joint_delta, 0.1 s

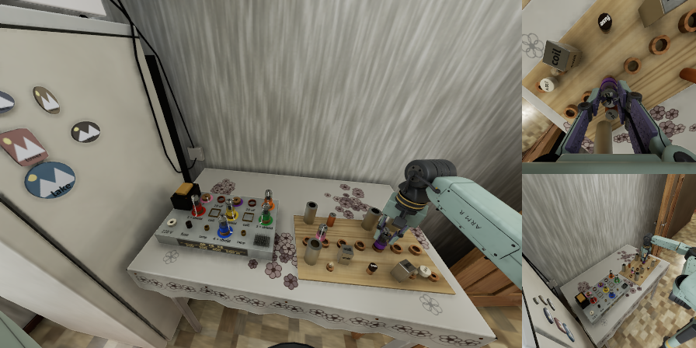R joints 70 97 -84 96 -82 95 -133, 715 -195 81, 0 0 -100, 35 94 0, 27. Torso joints 571. Base. Head 24 35. Camera 237 35 567, 75 33 -58, 40 -91 0

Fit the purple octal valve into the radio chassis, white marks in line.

R496517517492518516500491 B500500500
